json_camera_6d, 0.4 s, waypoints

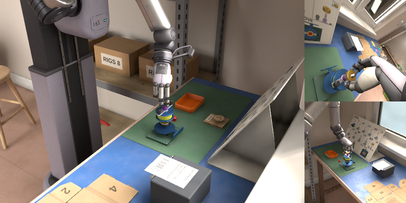R 39 -3 1032, 1 87 50, -14 50 -86, 26, tips 13 17 105, 20 55 106, 5 55 105, -8 34 55. Base. Camera 652, -1 -86 -51
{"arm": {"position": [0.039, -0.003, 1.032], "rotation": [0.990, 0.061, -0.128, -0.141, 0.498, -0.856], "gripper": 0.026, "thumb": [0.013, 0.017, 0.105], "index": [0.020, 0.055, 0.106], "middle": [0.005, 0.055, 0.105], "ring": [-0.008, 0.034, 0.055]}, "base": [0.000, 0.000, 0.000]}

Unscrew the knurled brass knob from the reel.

{"arm": {"position": [0.041, -0.003, 1.032], "rotation": [0.959, -0.153, 0.238, 0.283, 0.477, -0.832], "gripper": 0.009, "thumb": [0.014, 0.033, 0.101], "index": [0.019, 0.046, 0.103], "middle": [0.005, 0.047, 0.102], "ring": [-0.008, 0.034, 0.052]}, "base": [0.000, 0.000, 0.000]}
